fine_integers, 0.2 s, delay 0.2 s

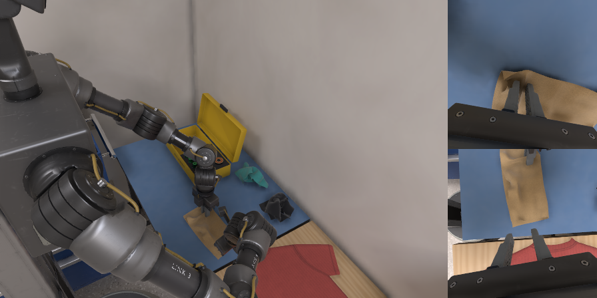R 451 -153 103, 7 37 -93, 98 15 13, 34. L 488 70 14, 0 0 -100, 18 -98 0, 13. Base. Camera 88 -672 1072, 41 64 -65, 85 -52 3
45060,-15316,10312,-18735,-22269,-4924,3449,48829,6971,1389,-31248,-2868,43,1313,0,0,0

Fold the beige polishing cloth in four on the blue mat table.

45063,-15308,10311,-18735,-22271,-4923,3449,48823,6986,1364,-31256,-2876,41,2261,9,2,-5
